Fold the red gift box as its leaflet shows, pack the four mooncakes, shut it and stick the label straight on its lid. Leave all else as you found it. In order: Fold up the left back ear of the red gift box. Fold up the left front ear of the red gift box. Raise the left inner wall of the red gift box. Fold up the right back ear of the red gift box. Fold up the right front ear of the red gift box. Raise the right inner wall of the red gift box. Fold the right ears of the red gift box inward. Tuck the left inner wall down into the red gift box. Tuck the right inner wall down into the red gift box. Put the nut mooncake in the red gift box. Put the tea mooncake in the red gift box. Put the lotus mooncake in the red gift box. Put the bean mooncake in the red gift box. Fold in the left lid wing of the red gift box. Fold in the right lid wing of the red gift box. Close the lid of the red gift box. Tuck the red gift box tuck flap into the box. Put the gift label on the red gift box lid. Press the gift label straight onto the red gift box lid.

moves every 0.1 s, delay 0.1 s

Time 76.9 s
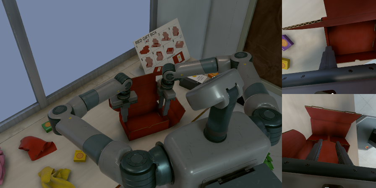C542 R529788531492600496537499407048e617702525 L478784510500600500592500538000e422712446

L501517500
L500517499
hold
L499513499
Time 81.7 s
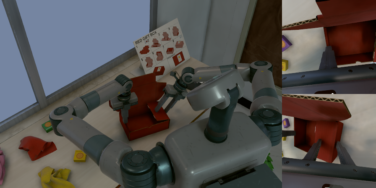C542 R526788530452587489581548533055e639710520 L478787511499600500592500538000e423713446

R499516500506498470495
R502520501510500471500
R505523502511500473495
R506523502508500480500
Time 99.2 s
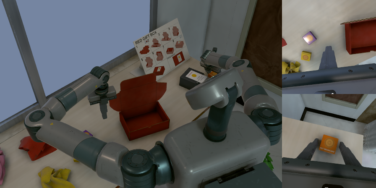C542 R621802628536583542577500436077e620713523 L453768501500600500593500537000e407701429

hold
R500498498500500500497
hold
hold
R500498498501500500497
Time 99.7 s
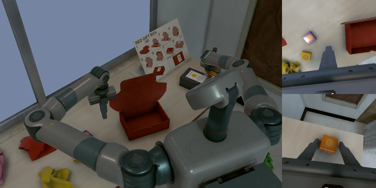C542 R621802628536583542577500436074e620713523 L453768501500600500593500537000e407701429

hold
R500498497500500500497
R500498497500500500500
R500498497500500500497
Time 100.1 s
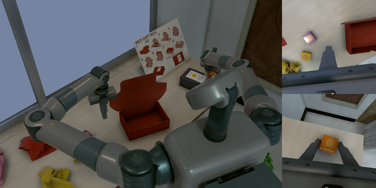C542 R621802628536583543577500436068e620713523 L453768501500600500593500537000e407701429

hold
R500498498500500500497
hold
R500498498500500500497
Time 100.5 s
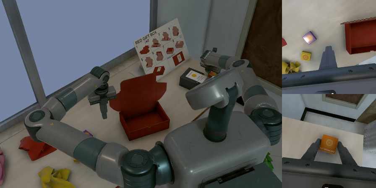C542 R621802628536583543577500436063e620713523 L453768501500600500593500537000e407701429

R500498497
R500498497500500500497
hold
hold
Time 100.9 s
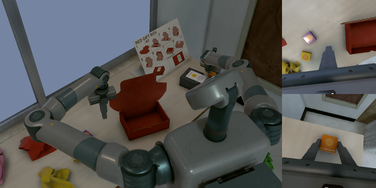C542 R621802628536583543577500436060e620713523 L453768501500600500593500537000e407701429

R500498498501500500497
hold
R500486498
R500463498500500500500
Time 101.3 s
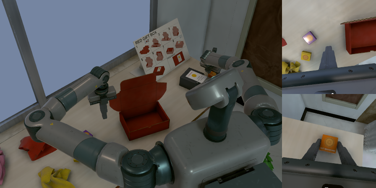C542 R621802628536583543577500436060e620713523 L453768501500600500593500537000e407701429

R500443494
R500434485500499500500
R499443478500495500500e542453495
R498459475500487500500
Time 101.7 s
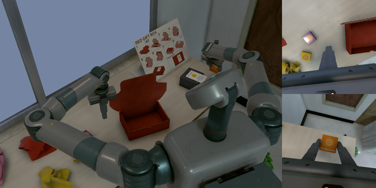C542 R621785626536583544577500436060e629701524 L453768501500600500593500537000e407701429

R496475471499481500500
R495486468499477500500
R494491463499476500500
R494494460499475500500
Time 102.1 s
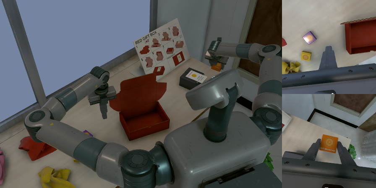C542 R620776617526583550589500454060e647689519 L453768501500600500593500537000e407701429

R493495457499475500500
R493496456499475500500
R493496456500475500500
R493496455500475501500
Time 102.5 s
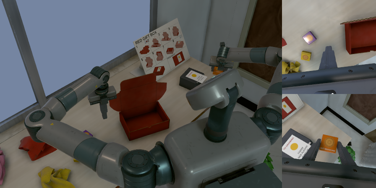C542 R618775603511583555598499481060e664686511 L453767501500600500593500537000e407701429

R493496455500476501500
R491496456499476500500e534498472
R489496458499475500500e527497476
R486496459499475500500
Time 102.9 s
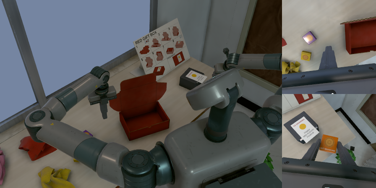C542 R616774589495583556600500510060e678686501 L454767501500600500593500537000e407701429

R482497459500478500500
R475497456500482500500
R466497455500488500500
R455497455
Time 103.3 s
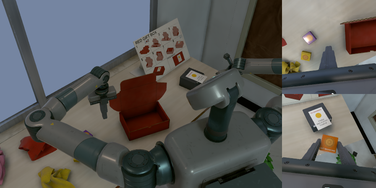C542 R609773575482583553594499534060e686686493 L454767501500600500593500537000e407701429

R447498456499497500500e480497520
R441498459
R439499461
R438499462
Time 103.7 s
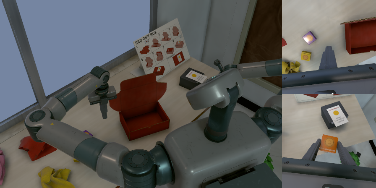C542 R592773561480583552593499537060e682686497 L453767501500600500593500537000e407701430

R438499463e452500537
R438500463e447502537
R438501465e439503537
R437503466e434504536
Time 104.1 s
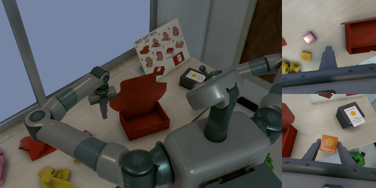C542 R572773549480583552593499537060e667686509 L453768501500600500593500537000e407701430

R435504469
R434507471
R434509474
R433509478e424514520
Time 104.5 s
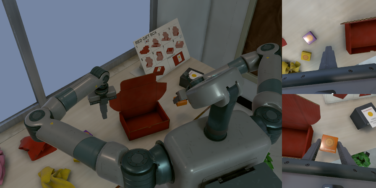C542 R550775538480583551593499537060e644688520 L453768501500600500593500537000e407701429

R432509483500498501500e426510515
R431509489500496501500
R430508495501494501500
R430507500500494501500
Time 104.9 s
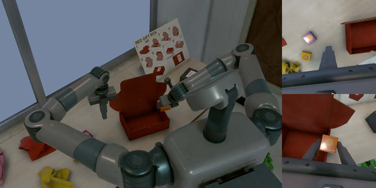C542 R527779533478583551592500539060e619692526 L453768501500600500593500537000e407702430

R442505501500495501500
R464502501
hold
hold
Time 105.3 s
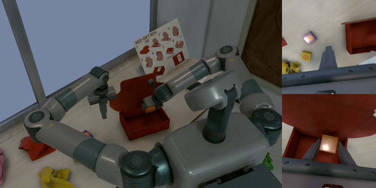C542 R509781533476583550590500544060e601694526 L453768501500600500593500537000e407702430

hold
hold
hold
hold
R502500499
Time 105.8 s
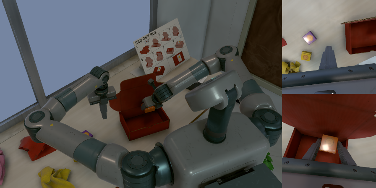C542 R508780533475583550590500544060e601695526 L453768501500600500593500537000e407702429

R503500499
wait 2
R502499500
L501499499
hold
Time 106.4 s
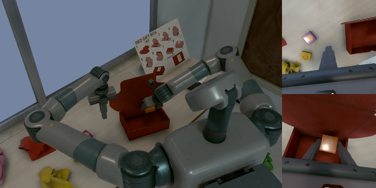C542 R509781533475583550590500544060e601695526 L453768501500600500593500537000e407702429

R501500499 L499500498501500500540
R500514501 L486505489504500501540
R500531502501500499500 L468512480507500503540
R499543503 L452516475509499504540
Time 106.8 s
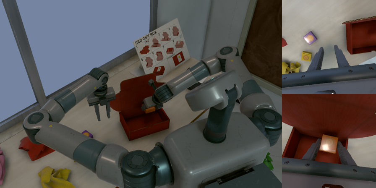C542 R509783534475583550590500544060e601695526 L451769500499600502593500537048e406702428

R498544502 L443517479510499504530
R499538501 L439514489508497503500
R501530501 L437509501505494502500
R502519500 L438505512502491501500
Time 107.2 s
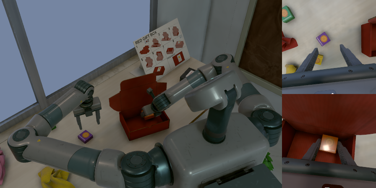C542 R508798535476583550590499544060e598705525 L432774493495599512592500539079e398704410

R502509500500500501510 L439502520501491501500
L439501524500491501500
R501497500 L439500525500491501500
R501479498 L440499526500490501500
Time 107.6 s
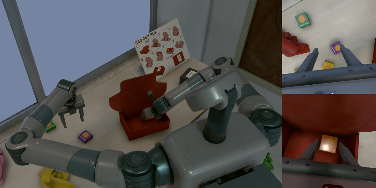C542 R509801535476583550590500544070e598709524 L411776500494599512588500548079e397705407

R503457496 L441499526501490501500
R509442495 L441499527501491501500
R519441493499501500500 L441499526501491501500
R534454494499503500500 L442499526500491501500
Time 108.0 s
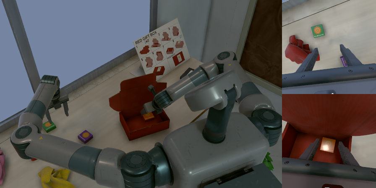C542 R510788534475583551590500544070e600702525 L390776508493599511582499558079e399705414

R548470494500505500500e538477501 L445499525500491501500
R557483497498505499500 L459499519
R559487501496505498500 L478498511501496502500
R553489504491504496500 L492498504
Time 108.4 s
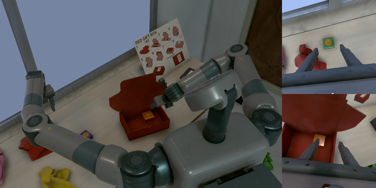C542 R525778533478583550592500540070e613693526 L372777516492599510576499565079e406704427

R544490505485502493500
R535489507481501492500
R530488510478500491500 L501499500500500500500
R529487511478501492500
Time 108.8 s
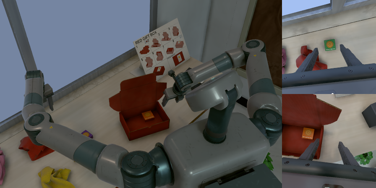C542 R540774535486592536593499538070e627686524 L371776516490599511575500566079e407704428

R529486512478501492500
R529485511478500492500
R528484511478500492500
R522487507483500494500e497494500
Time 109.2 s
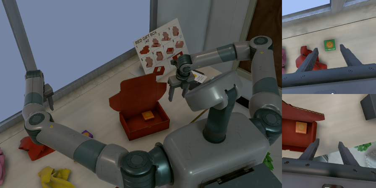C542 R549770540496599512593500537070e634681523 L371777517491599511576500566079e407704429

R513492503490500496500
hold
hold
hold
